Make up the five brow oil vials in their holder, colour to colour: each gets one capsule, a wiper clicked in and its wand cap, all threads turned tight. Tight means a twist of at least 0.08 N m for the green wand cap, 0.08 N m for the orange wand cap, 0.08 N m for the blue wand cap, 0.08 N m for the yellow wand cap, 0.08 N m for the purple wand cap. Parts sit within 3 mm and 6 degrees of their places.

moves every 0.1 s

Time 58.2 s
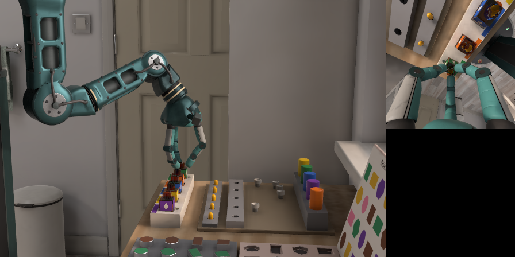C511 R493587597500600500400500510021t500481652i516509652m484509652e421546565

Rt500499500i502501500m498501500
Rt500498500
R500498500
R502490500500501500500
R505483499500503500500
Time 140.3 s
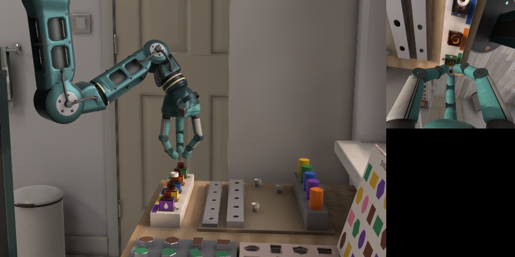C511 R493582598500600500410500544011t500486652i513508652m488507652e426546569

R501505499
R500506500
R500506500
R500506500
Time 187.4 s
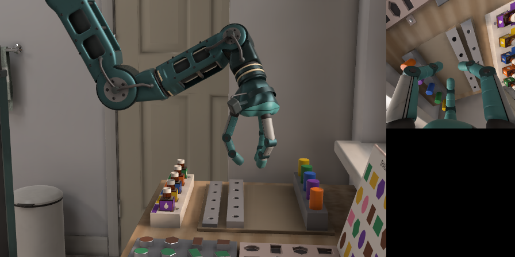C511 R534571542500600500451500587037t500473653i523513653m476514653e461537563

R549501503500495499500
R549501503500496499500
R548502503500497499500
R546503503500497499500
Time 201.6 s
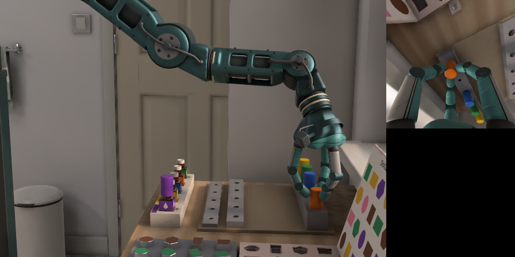C511 R562584529500600500452500588023t500481653i518510653m483510654e489515555

Rt500502499i496498498m504498498
Rt500506497i491495495m509495495
Rt500510495i486492492m514492492
Rt500511495i486492492m514492492
hold
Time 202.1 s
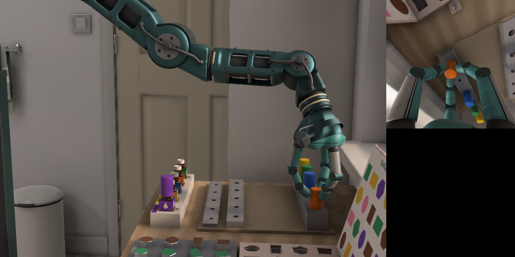C511 R562584529500600500452500588020t500482652i517510652m484509653e489515555

hold
R500492500
R499484500
R495476504500498500500
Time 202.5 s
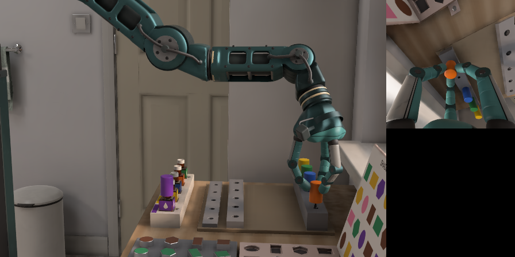C511 R561580529500600500452500588020t500482652i516510652m484509653e488516556

R488471509500496500500
R475477519500492500500
R464485528500487500500
R459490532500485500500
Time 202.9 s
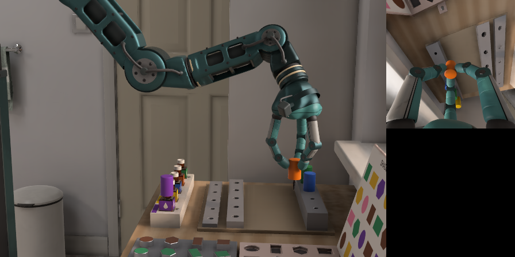C511 R549571538501600500440501580020t500482652i516510652m484509653e477527560

R458491532500485501500
R458492532500484501500
R459493532500483501500
R459495532500483501500
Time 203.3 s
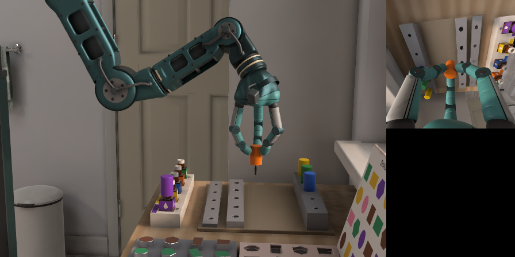C511 R531567552501600499423501563020t500482652i516510652m484509653e460538565

R459496532500483501500
R459497532501482501500
R460498531501482501500
R462499529500482501500
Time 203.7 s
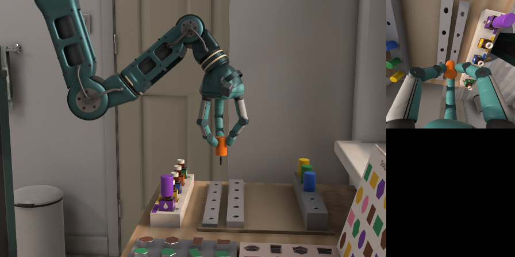C511 R514566566501600499409501541020t500482652i516510652m484509653e444544568

R464500528500482501500
R466501527501481501500
R467502525501482500500
R470502523501483500500
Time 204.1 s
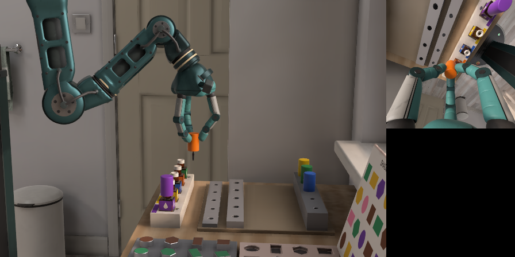C511 R499566577501600499401501514020t500482652i516510652m484509652e429546568

R473503521501484501500
R481509515500488501500
R489513509500493500500
R495510504
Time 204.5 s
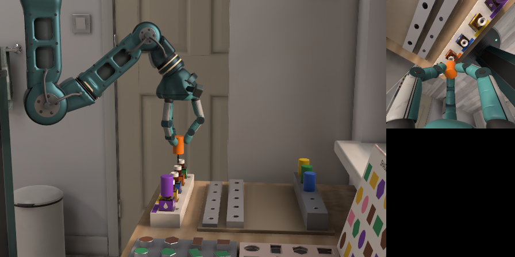C511 R491570583501600499400501498020t500482652i516510652m484509652e420546566

R499503501501499500500
hold
hold
hold
R501501499500500501500
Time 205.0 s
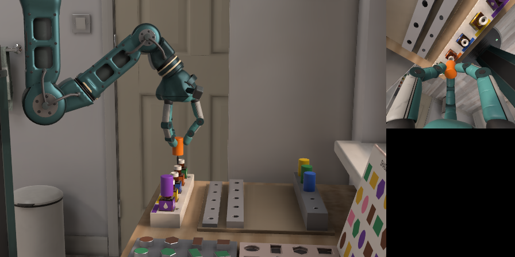C511 R491570583501600500400501498020t500482652i516510652m484509652e419546565

R501502498
R501505499
R500507499
R500508500
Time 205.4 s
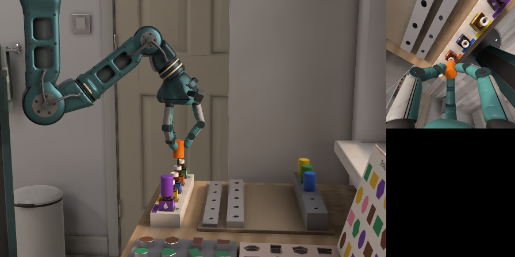C511 R492572583500600500400500498020t500482652i516510652m484509652e419546565

R499508500
R500508500
R500509500
R500510500
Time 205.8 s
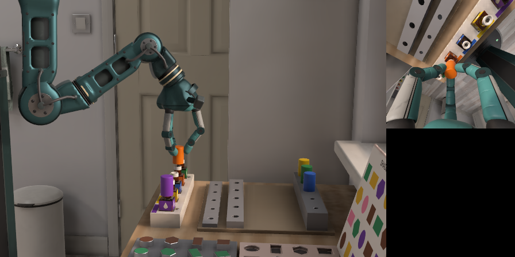C511 R492576582500600500400500498020t500482652i516510652m484509652e417546565

R499510500
R500510500
R500509500
R500505500t500511495i487492494
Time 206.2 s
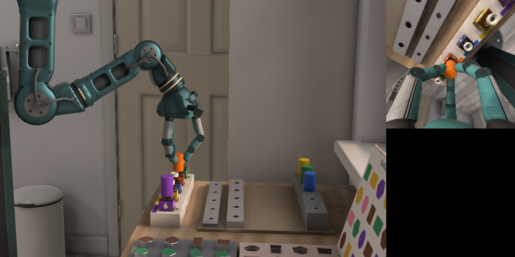C511 R492580582500600500400500498020t500482652i516510652m484509652e415545564

hold
hold
hold
R500501500500512500500i487491493
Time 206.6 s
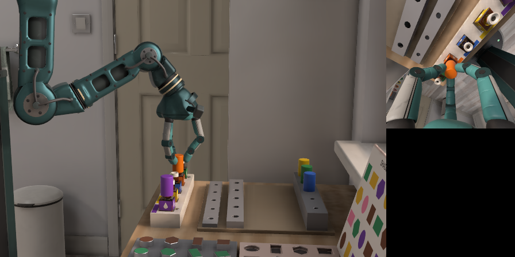C511 R492580582500600500400500498020t500482652i517510652m484509652e415545564

R500501500500525500500
R500501500500533500500
R500501500500538500500
R500501500499541500500
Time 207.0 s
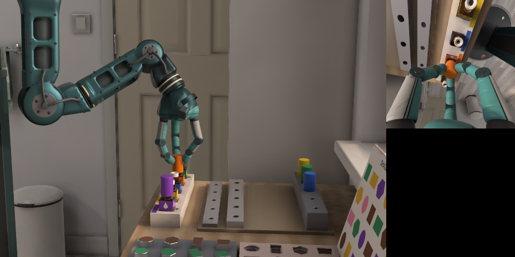C511 R491580582500600500410500543020t500482652i517510652m484509652e419546565

R501501500499540500500
R501500500500536500500
R500500500500529500500
R500501500500517501500
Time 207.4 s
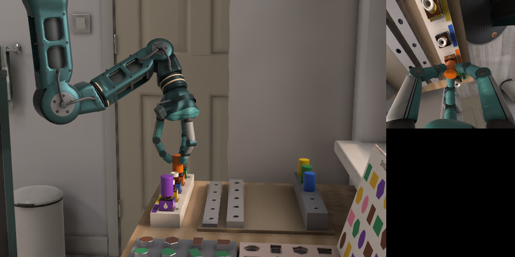C511 R491580582501600500444500583020t500482652i517510652m484509652e426546568

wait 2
Rt500508496i490493495m510494495
Rt500503499i497498499m504498499
R500500500500500500500t500499500i501500500m499500500
Rt500499500i501501500
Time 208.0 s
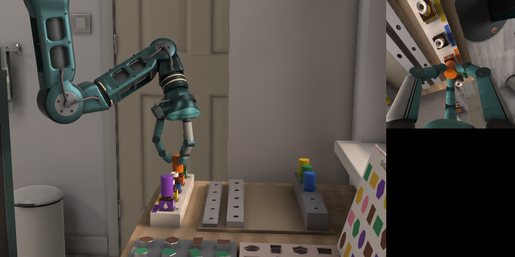C511 R491580582500600500448500585022t500481652i517510653m484509653e428546569

Rt500498500i501501500m499501500
Rt500498500i502501500m498501500
Rt500494500i505503500m494503500
hold
Rt500496500
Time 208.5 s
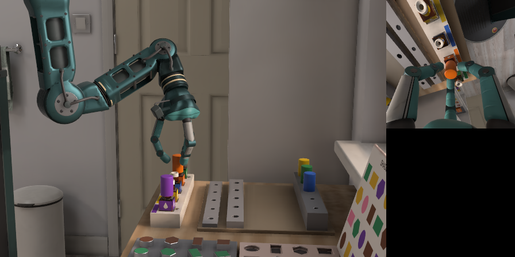C511 R491580582500600500448500586035t500475652i522513653m478513653e428546569

hold
Rt500499500
hold
R501498500
R501487500
R505477500
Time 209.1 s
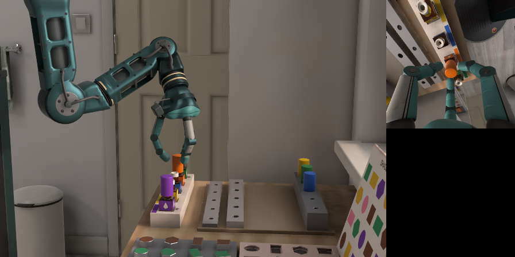C511 R492578582500600500448500586037t500473652i523514653m477513653e428546569

R522477500500498500500
R541483499500497500500
R552489498500496500500
R555494497500496500500
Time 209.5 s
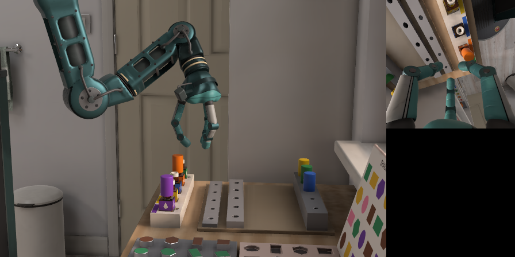C511 R507570582500600500445500583037t500473652i523514653m477513653e443543575

R555497495500496500500
R555498494500495499500
R555500493500495499500
R555502492500495499500
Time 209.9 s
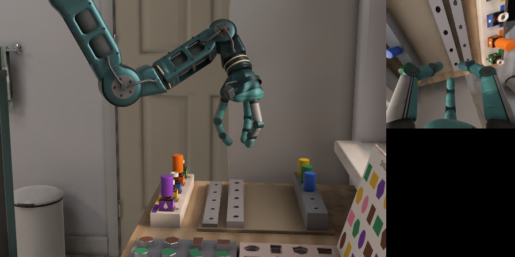C511 R531569579499600500439499579037t500473652i523514653m477513653e462536577

R556504492500494499500
R555505491500494499500
R553506491500495499500
R549507492500495499500
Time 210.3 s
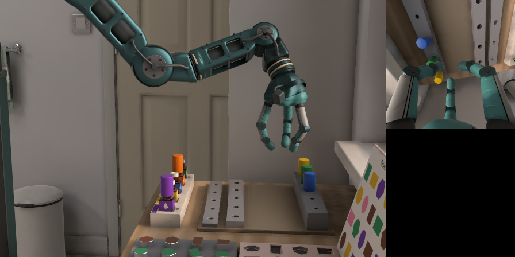C511 R555571575498600500433499574037t500473652i523514653m477513653e479525577

R535511494500496498500
R520515497500497498500
R508511499
R502504500
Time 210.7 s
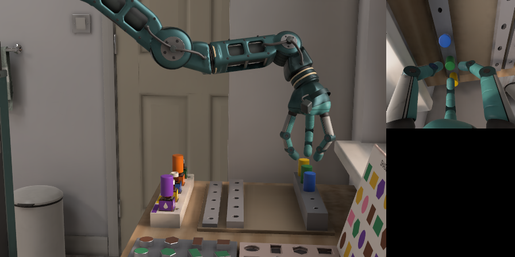C511 R565576573499600500430500571037t500473652i523514653m477513653e488517576

hold
hold
R500500501
hold
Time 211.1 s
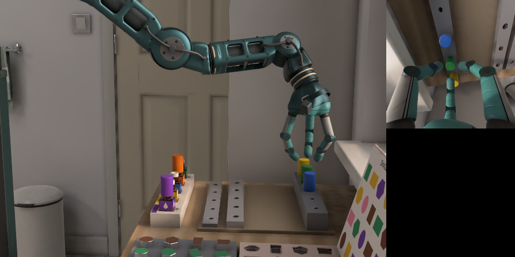C511 R565576573500600500430500571037t500473652i523514653m477513653e487517576

hold
hold
R500508500
R500516500
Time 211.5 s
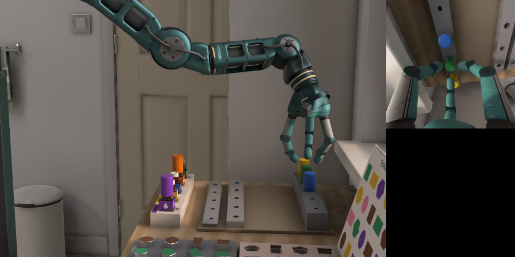C511 R565577574500600500430500571037t500473652i523514653m477513653e487517576

R500518500
R500516500
R500510500
hold
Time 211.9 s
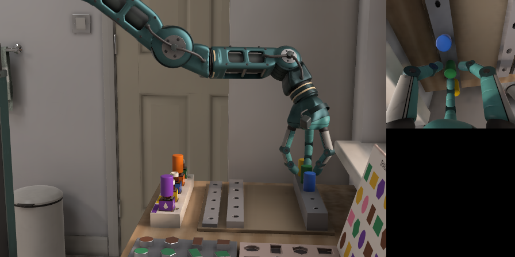C511 R565584574500600500430500571037t500473652i523514653m477513653e488516577

hold
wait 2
Rt500505500i495497500m505497500
hold
Rt500505500i495497500m505497500
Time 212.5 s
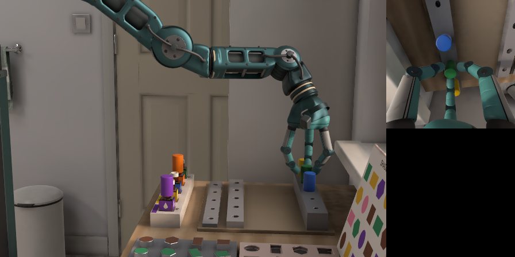C511 R565584573500600500430500571028t500478652i520511653m481511653e488516577

Rt500505500i495497499m506497499
Rt500505500i495497500m505497500
Rt500505500i495497500m505497500
Rt500503498i495497497m505497497
Rt500507496i490494494m511494494
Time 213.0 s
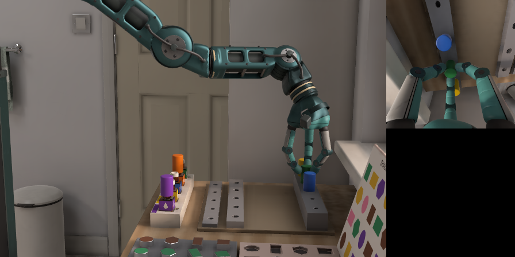C511 R565584573500600500430500571022t500480653i517510654m483510654e488516577

Rt500511494i486492491m515492491
Rm514492492
Ri487492493
hold
hold
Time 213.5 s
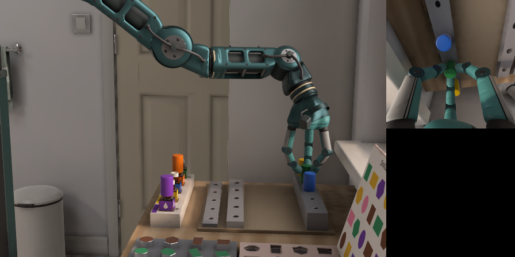C511 R565584573500600500430500571020t500481652i516509652m485509652e488516577

R500492500
R499483500
R491476501500498500500
R479474503500495500500
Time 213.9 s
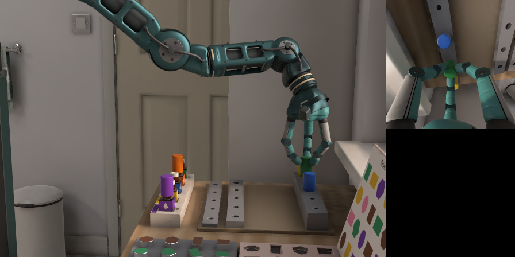C511 R564578574500600500429500570020t500481652i516509652m485509652e486519576

R464480506500491501500
R453489507500488501500
R447494508500486501500
R445495508500484501500
